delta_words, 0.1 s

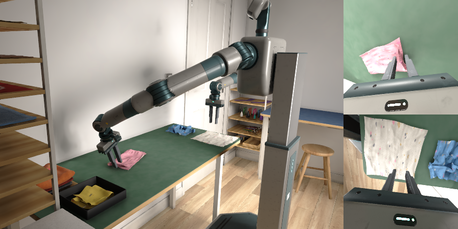R 316 508 1885, 0 100 -1, -81 0 59, 34. L -274 589 1310, 20 93 32, -48 38 -79, 30. Base. Camera 1396, 1 24 97, 100 -2 0

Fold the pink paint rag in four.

R right 0 tipaway 0 L left 5 up 24 near 7 tipnear 1 tipleft 1 close 4 B500500500
